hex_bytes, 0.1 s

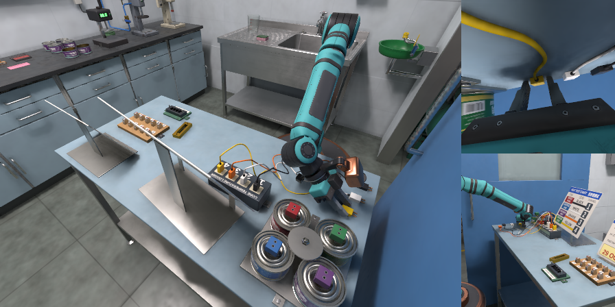R 341 567 372, 64 62 -45, 58 0 82, 35. Base. Camera 584, -1 67 74, 100 2 0

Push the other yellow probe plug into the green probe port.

8047FD803800800800FFF800800800
